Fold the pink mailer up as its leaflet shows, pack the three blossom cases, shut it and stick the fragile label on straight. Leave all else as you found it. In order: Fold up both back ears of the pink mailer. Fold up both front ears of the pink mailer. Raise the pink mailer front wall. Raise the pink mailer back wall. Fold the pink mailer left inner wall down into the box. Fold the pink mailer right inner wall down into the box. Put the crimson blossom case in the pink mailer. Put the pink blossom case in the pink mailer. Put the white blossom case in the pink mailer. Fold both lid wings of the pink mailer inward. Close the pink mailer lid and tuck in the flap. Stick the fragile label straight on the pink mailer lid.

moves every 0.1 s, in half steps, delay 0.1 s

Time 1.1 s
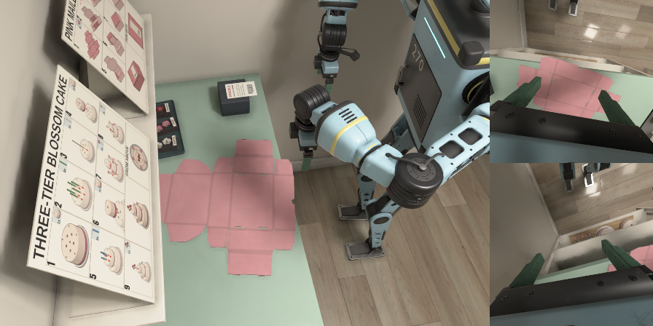C555 R567757512499600500506500400110e580643559 L540741425500600500506500400110e589686366

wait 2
L503500506503498500500
L504502513509494497500
L505504523513488496500
L507502531519484496500e503502497
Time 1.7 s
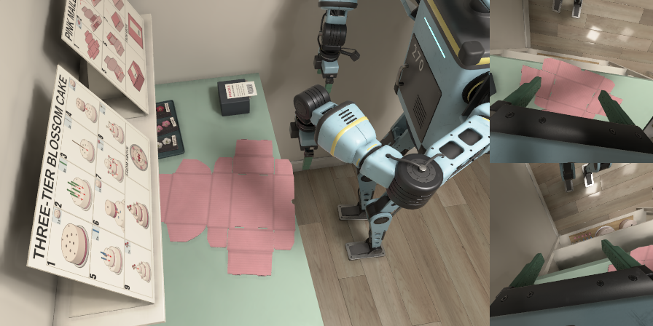C555 R567757512499600500506500400110e580643559 L540741427501600504509504400110e590687366

L511500541524480494500e504500496
L511496550529476490500e503504494
L513496559534470487500e503510494
L513490564537466484500e504510493
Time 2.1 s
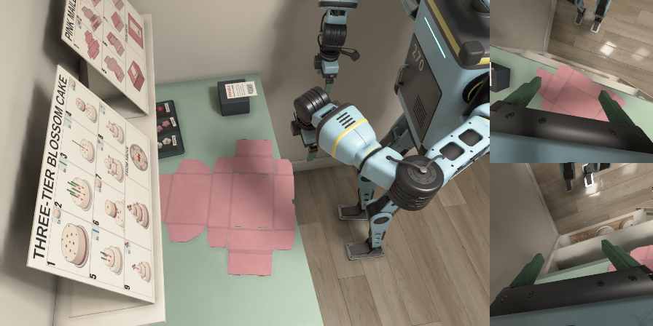C555 R568757512499600500506500400110e580643559 L543741437504597524526522406110e590687365

L512478568542460480500e507508493
L510470573545454475500e507512493
L506460574548450469500e507514490
L502452572549448462500e507514490
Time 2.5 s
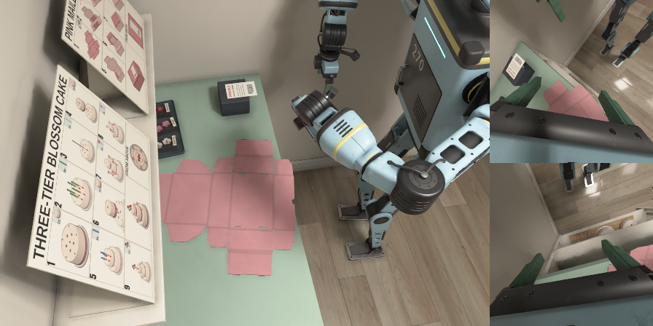C555 R567757512499600500506500400110e580643559 L545734454507581559563542434110e592690363

L495444568553444454500e509516492
L485430560556440448500e510514490
L474426549557438441500e512516489
L462424535556438434500e512518489
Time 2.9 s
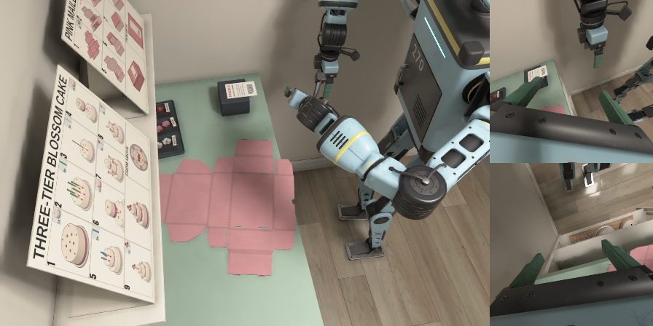C555 R568757512499600500506500400110e580643559 L542720467500549587595527485110e594693361

L450422519559438429500e512518489
L439428505562438423500e512518489
L430438486561440419500
L422448469563440415500
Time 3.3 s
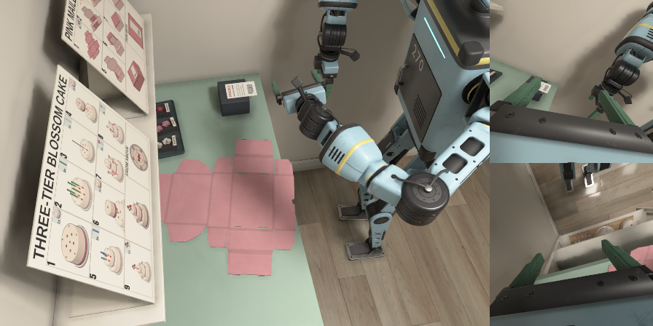C555 R567757512499600500506500400110e580643559 L532706469478518596593475526110e595696360

L417466455565440412500
L417484440567442410500
L421502426568442412500
L428524420567444413500
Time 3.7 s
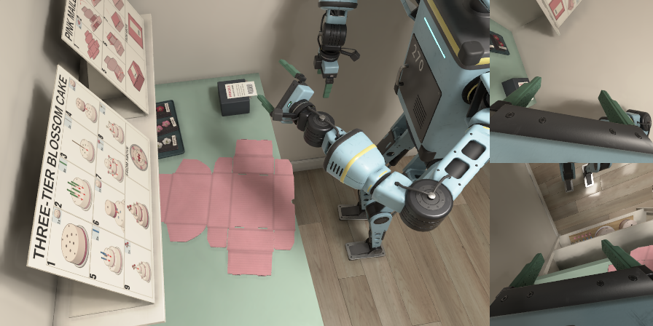C555 R567757512499600500506500400110e580643559 L512700456438500579531408524110e599700357

L439546414565444415500
L449562410564442416500
L466576411561444419500e513510491
L483584414558444424500e513508491
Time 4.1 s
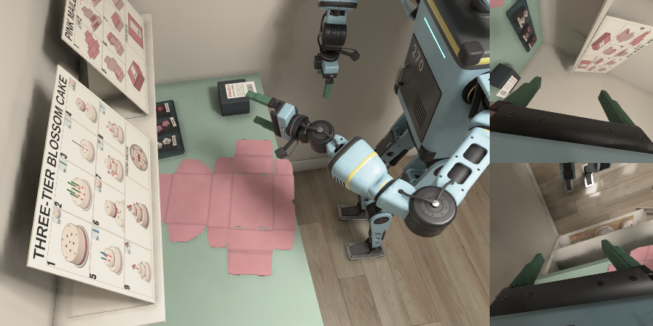C555 R567757512499600500506500400110e580643559 L502711440417513554474405482110e601702356

L500590421554444428500e512510492
L515594428549444430500e512510495
L526590437542446436500e509508495
L536582445537448443500e509504495
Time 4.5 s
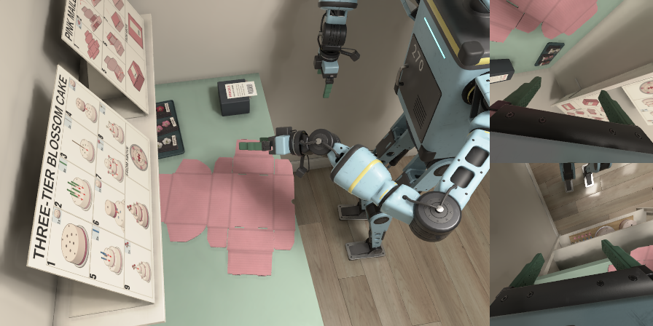C555 R567757512499600500506500400110e580643559 L503732422416547526450449430110e605705353

L544580451530452447500
L547566456526456451500
L551562464521458455500
L549552471517462462500
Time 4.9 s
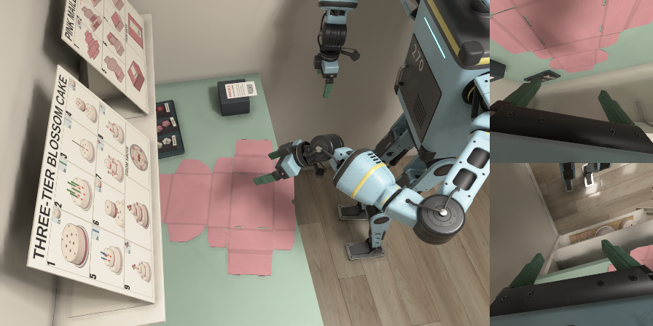C555 R567757512499600500506500400110e580643559 L513748412431572512466483408110e607706352

L549542476514468465500
L545534480511474471500
L539528486508478476500
L532522490506482480500
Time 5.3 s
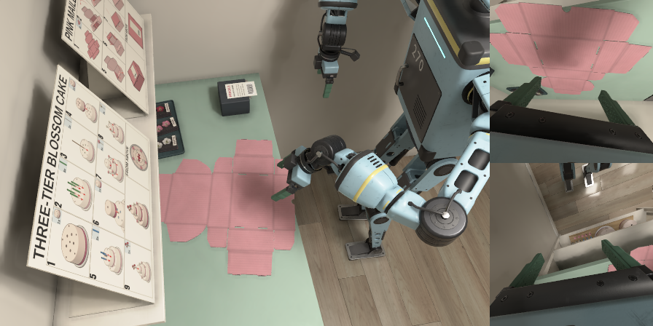C555 R567757512499600500506500400110e580643559 L522755408446584507482496402110e608707351

L523514492503486486500
L513508493500492492500
L506504497
hold
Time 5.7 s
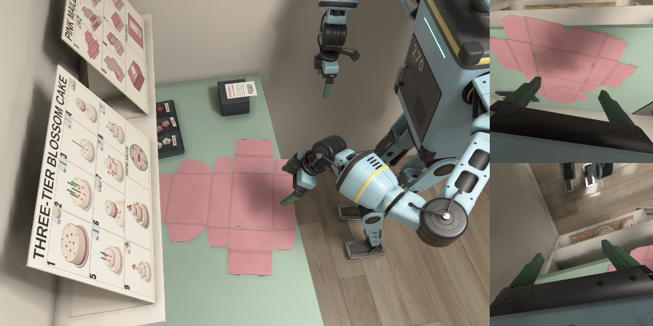C555 R567757512499600500506500400110e580643559 L526758406453588504491500400110e608708351

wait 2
B504502500
B513507501
L496502498501500499500 B525514503
B536520504
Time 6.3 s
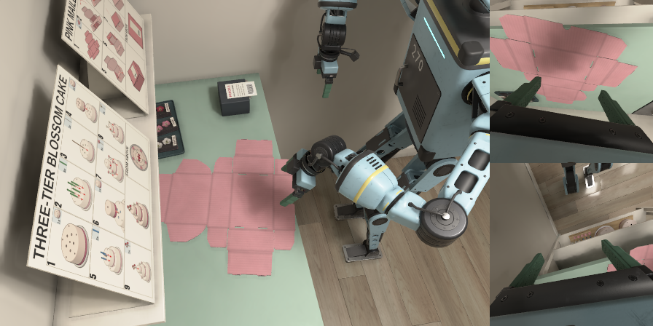C555 R566757511499600500506500400110e578643558 L525757406453588504491499400110e606708350

B545525505
B551529506
B554530506
B554530506
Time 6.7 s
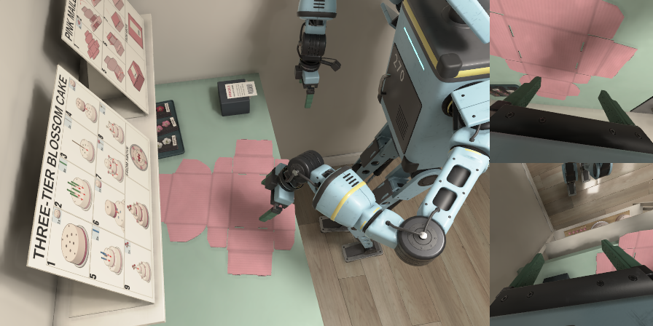C555 R547757498499600500508500400110e559643545 L508758392453588504492500400110e591708338

B552529506
B548527506
B541523505
B532517503
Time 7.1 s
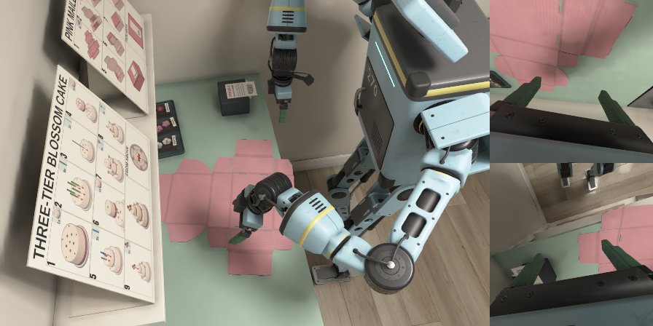C555 R522757480500600500510500400110e531643527 L485758373453588503494500400110e568708320

B520511502
B508505501
hold
hold
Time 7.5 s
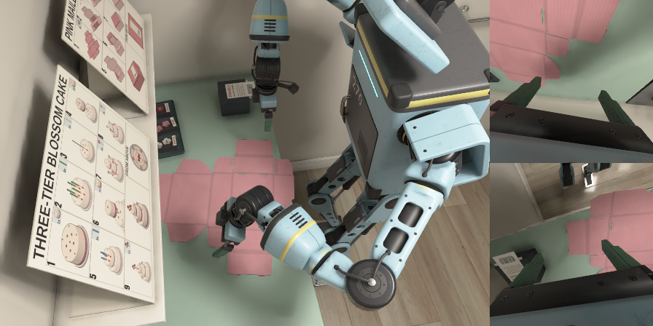C555 R515757475500600500510500401110e526643523 L478759367454589503495500400110e563708316

hold
hold
hold
hold
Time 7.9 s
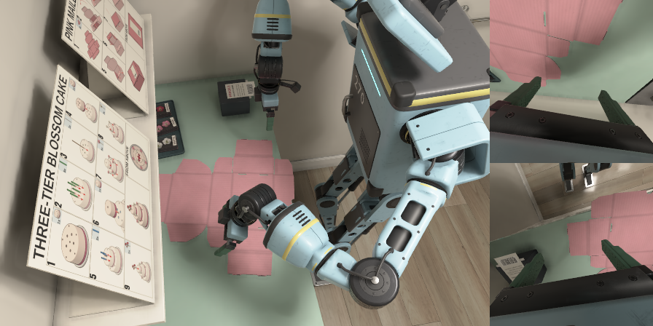C555 R516757475499600500510500401110e526643523 L479758368453588503495500400110e563708316

hold
hold
L500500500
hold
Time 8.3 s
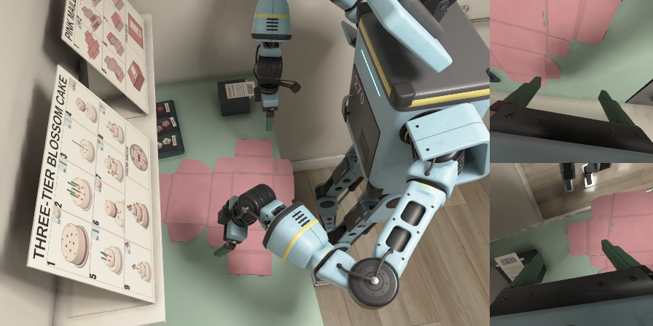C555 R516757475499600500510500401110e526643523 L479758368453588503495500400110e563708316

R501500499
R503502494500496500500e496508501
R503506486500492500500e490518501
R505512479500488500500e484530504
